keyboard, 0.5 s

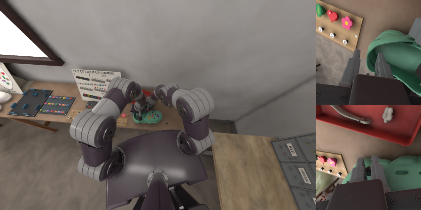R -126 821 417, -47 88 1, 88 47 -3, 14. L -190 779 350, -42 91 -1, 91 42 2, 30. Base. Head -13 61. Camera 890, 0 87 48, 100 0 0

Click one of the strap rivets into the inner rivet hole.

R> x14 L> a2 r12 e1
